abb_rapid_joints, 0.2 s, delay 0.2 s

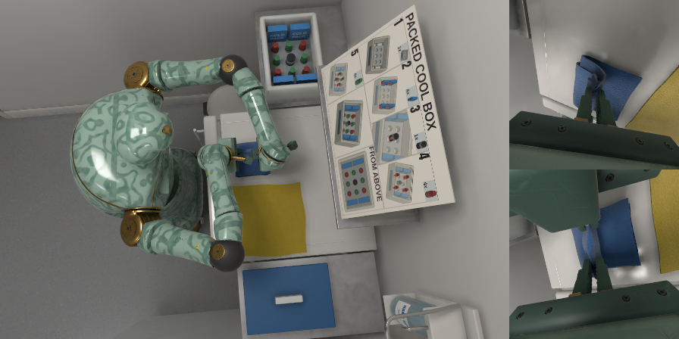R joints 138 21 -101 130 -115 76 -88, 432 7 66, 34 27 -90, 3 -96 -27, 9. L joints 126 1 -99 76 -112 131 29, 502 5 66, -19 26 -95, 3 -96 -27, 9. Torso joints 155. Base. Camera 470 -306 1277, 1 21 -98, 100 -5 0
T_ROB_R: MoveAbsJ [138.2,21.0,-100.8,129.8,-114.5,75.7,-88.1], vmax, fine, tool0;
T_ROB_R: g_MoveTo 9.1;
T_ROB_L: MoveAbsJ [126.1,1.0,-98.8,76.1,-112.4,131.2,29.2], vmax, fine, tool0;
T_ROB_L: g_MoveTo 8.8;
Set_torso [155.1];
Set_base [0.0,0.0,0.0];

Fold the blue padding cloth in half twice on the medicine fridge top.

T_ROB_R: MoveAbsJ [138.0,21.4,-101.1,130.5,-115.2,75.5,-87.7], vmax, fine, tool0;
T_ROB_R: g_MoveTo 5.4;
T_ROB_L: MoveAbsJ [125.9,0.1,-99.3,75.2,-112.5,131.3,28.9], vmax, fine, tool0;
T_ROB_L: g_MoveTo 5.5;
